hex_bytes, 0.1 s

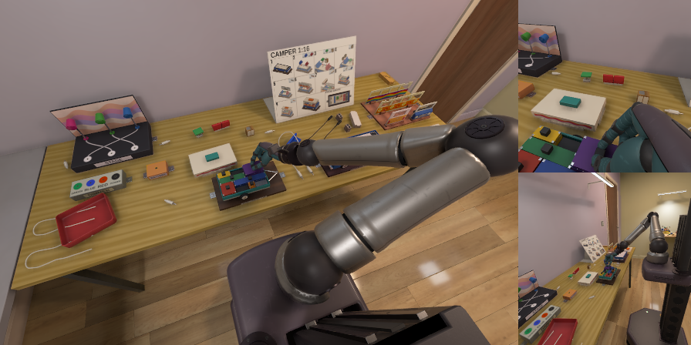R -19 642 460, -56 81 -16, -33 -4 94, 1, tips 16 35 124, 16 58 126, 7 45 65, -10 42 58, -21 41 52. Base. Camera 733, 0 83 55, 100 0 0

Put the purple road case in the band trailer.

7F27FF816800800800FFF800800800800800800800800800800800800800800800800800800
